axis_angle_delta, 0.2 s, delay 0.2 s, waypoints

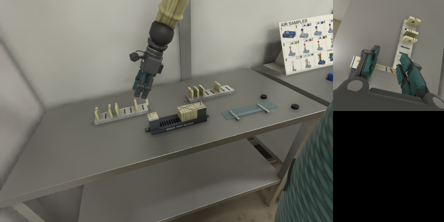R 727 -116 149, 28 40 -87, 82 -57 1, 51. Base. Camera 232 259 457, 57 -59 -57, -76 -64 -10

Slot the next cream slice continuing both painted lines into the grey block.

position: -5.5 -1.9 -0.1; rotation: -0.46 0.85 0.25 1.0; gripper: 4.1
base: 0.0 0.0 0.0
